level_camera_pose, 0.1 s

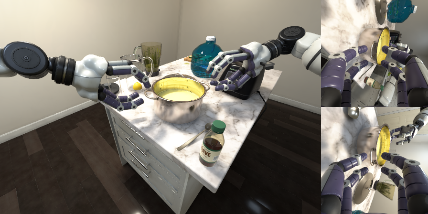R 265 268 610, -87 48 -10, -48 -88 -6, 47, tips 29 -37 235, 29 36 234, -29 36 234, -29 -36 234. L -88 270 500, 78 47 41, 42 -88 22, 47, tips 29 36 234, 29 -37 234, -29 -37 235, -29 37 235. Camera 416, 0 58 81, 100 0 0
R566567402413548490452412494047t500500500i500500500m500500500r500500500 L478567375578547541542412522047t500500500i500500500m500500500r500500500

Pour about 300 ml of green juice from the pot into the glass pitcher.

R560570402412546487454411493048 L483570378581545537541411519048
